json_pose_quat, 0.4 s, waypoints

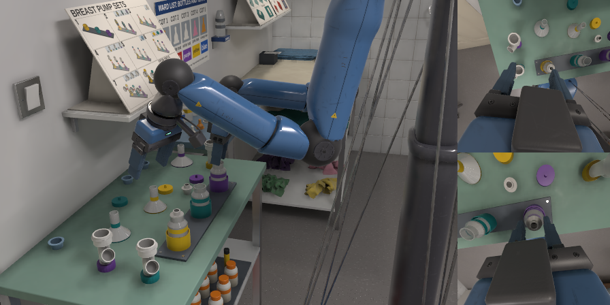R 467 -82 932, 21 0 -98, 0 -100 0, 40. L 488 318 1080, 40 -14 -91, -35 -94 0, 70. Base. Camera 44 1126 1485, 28 -88 -39, -95 -30 -2
{"right": {"position": [0.467, -0.082, 0.932], "rotation": [0.001, 0.995, 0.000, 0.103], "gripper": 0.040}, "left": {"position": [0.488, 0.318, 1.080], "rotation": [0.036, 0.961, -0.172, 0.214], "gripper": 0.070}, "base": [0.000, 0.000, 0.000]}

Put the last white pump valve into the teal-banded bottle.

{"right": {"position": [0.492, -0.069, 0.944], "rotation": [-0.005, 0.993, 0.060, 0.103]}, "left": {"position": [0.488, 0.318, 1.081]}}
